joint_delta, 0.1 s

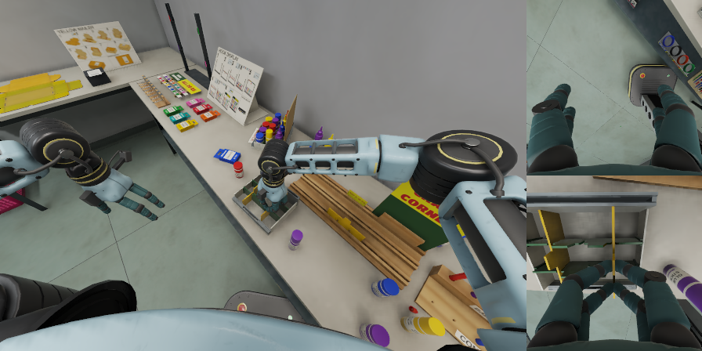R joints 92 9 -108 91 -88 72 27, 419 29 79, -1 0 -100, -59 -81 1, 0, tips 19 -7 131, 19 6 131, -19 4 131, -19 -7 131. L joints 87 107 -85 136 -88 91 -62, 299 388 181, 0 0 -100, 0 -100 0, 112, tips 19 66 131, 19 -66 131, -19 -66 131, -19 66 131. Torso joints 664. Base. Camera 128 13 598, 62 9 -78, 15 -99 0

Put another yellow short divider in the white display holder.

R493498494498493492502501t500512494i500480489m500481489r500518490 B500500500
